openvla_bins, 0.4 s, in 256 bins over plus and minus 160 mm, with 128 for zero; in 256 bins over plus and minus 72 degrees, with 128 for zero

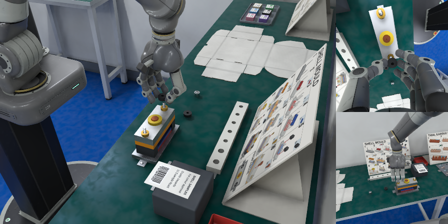R -14 -52 932, -2 76 65, -78 -42 46, 23, tips 0 -23 176, 30 17 177, 0 23 179, -30 17 177. Camera 670, -5 -79 -61

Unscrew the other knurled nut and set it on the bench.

128 117 141 130 168 159 15 128 129 128 128 129 128 128 129 128 128 129 128
